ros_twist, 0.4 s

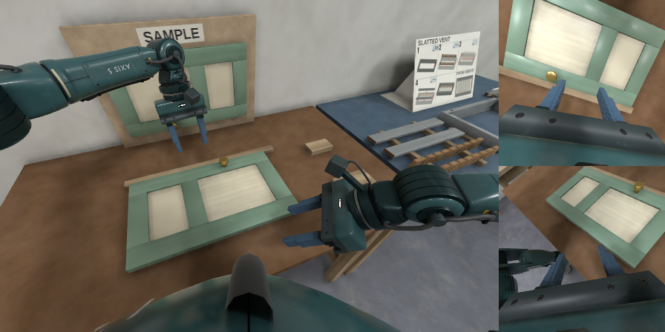R 311 -85 130, 18 69 -70, 97 -26 -1, 60. L 543 154 148, -20 -12 -97, -46 89 -1, 60. Base. Head 0 45. Camera 111 0 488, 71 0 -70, 0 -100 0

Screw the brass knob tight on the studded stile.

finished: true
